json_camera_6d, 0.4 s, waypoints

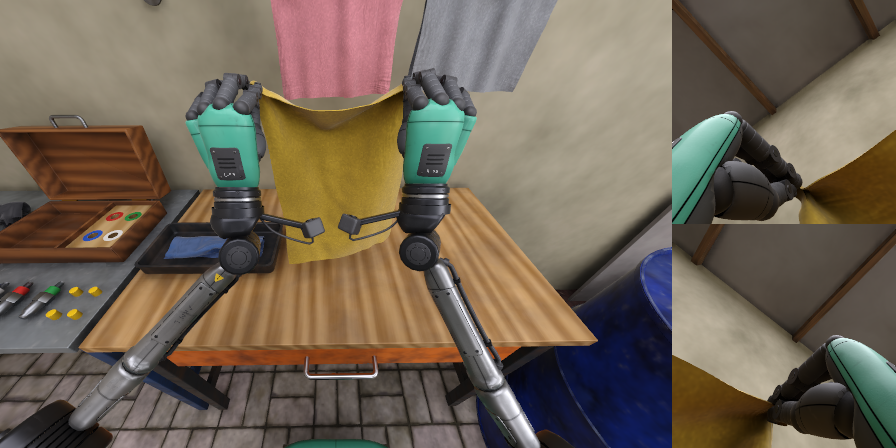R 105 -188 310, 0 -89 45, 0 -45 -89, 0, tips 16 43 126, 21 51 126, 8 49 127, -12 47 122, -28 49 109. L -116 -184 312, 1 -89 46, 0 46 89, 0, tips 13 -45 124, 22 -48 125, 6 -50 127, -13 -47 122, -28 -49 110. Base. Head 0 34. Camera 1311, 0 -75 -66
{"right": {"position": [0.105, -0.188, 0.310], "rotation": [-1.000, 0.001, -0.001, 0.000, -0.449, -0.894], "gripper": 0.000, "thumb": [0.016, 0.043, 0.126], "index": [0.021, 0.051, 0.126], "middle": [0.008, 0.049, 0.127], "ring": [-0.012, 0.047, 0.122], "little": [-0.028, 0.049, 0.109]}, "left": {"position": [-0.116, -0.184, 0.312], "rotation": [1.000, 0.006, 0.000, -0.002, 0.455, 0.890], "gripper": 0.000, "thumb": [0.013, -0.045, 0.124], "index": [0.022, -0.048, 0.125], "middle": [0.006, -0.050, 0.127], "ring": [-0.013, -0.047, 0.122], "little": [-0.028, -0.049, 0.110]}, "base": [0.000, 0.000, 0.000], "head": [-0.001, 0.601]}

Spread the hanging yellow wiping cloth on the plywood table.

{"right": {"position": [0.105, -0.188, 0.310], "rotation": [-1.000, 0.001, -0.001, 0.001, -0.449, -0.894], "gripper": 0.000, "thumb": [0.019, 0.081, 0.106], "index": [0.019, 0.030, 0.117], "middle": [0.005, 0.037, 0.120], "ring": [-0.012, 0.047, 0.122], "little": [-0.028, 0.049, 0.109]}, "left": {"position": [-0.116, -0.184, 0.312], "rotation": [1.000, 0.006, 0.000, -0.003, 0.455, 0.890], "gripper": 0.000, "thumb": [0.019, -0.076, 0.106], "index": [0.019, -0.031, 0.117], "middle": [0.005, -0.038, 0.120], "ring": [-0.013, -0.047, 0.122], "little": [-0.028, -0.050, 0.110]}, "base": [0.000, 0.000, 0.000], "head": [-0.001, 0.601]}
